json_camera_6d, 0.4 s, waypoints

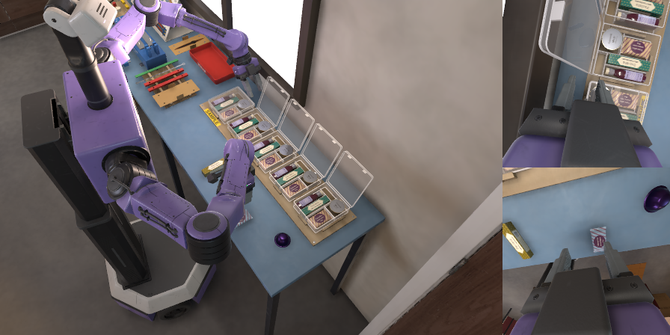R -34 80 1268, 1 58 81, 55 68 -49, 64. L 16 -307 1556, 35 80 48, -81 52 -28, 40. Base. Camera 1186, -1 -58 -81
{"right": {"position": [-0.034, 0.080, 1.268], "rotation": [0.835, -0.451, 0.316, 0.550, 0.677, -0.488], "gripper": 0.064}, "left": {"position": [0.016, -0.307, 1.556], "rotation": [0.473, 0.288, -0.833, -0.808, 0.519, -0.279], "gripper": 0.040}, "base": [0.000, 0.000, 0.000]}

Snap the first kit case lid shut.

{"right": {"position": [-0.034, 0.080, 1.268], "rotation": [0.835, -0.451, 0.316, 0.550, 0.677, -0.488], "gripper": 0.064}, "left": {"position": [0.016, -0.307, 1.556], "rotation": [0.474, 0.288, -0.832, -0.807, 0.520, -0.279], "gripper": 0.064}, "base": [0.000, 0.000, 0.000]}
